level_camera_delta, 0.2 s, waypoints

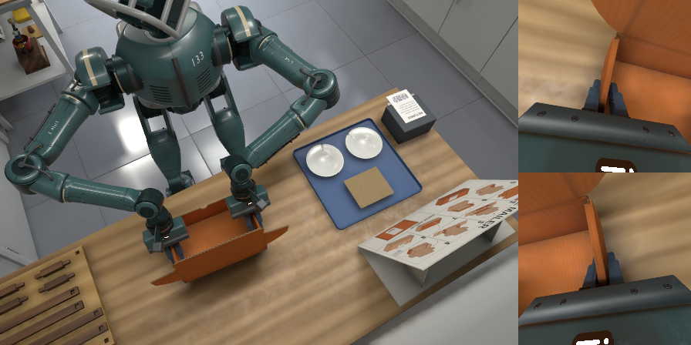R -261 1096 295, 20 87 -45, -92 0 -40, 14. L -42 1085 383, 19 87 -45, -92 -1 -40, 17. Base. Camera 1121, -3 89 46, 100 3 0

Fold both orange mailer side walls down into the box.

R497508499499500500499 L502507499500500500492 B500500500
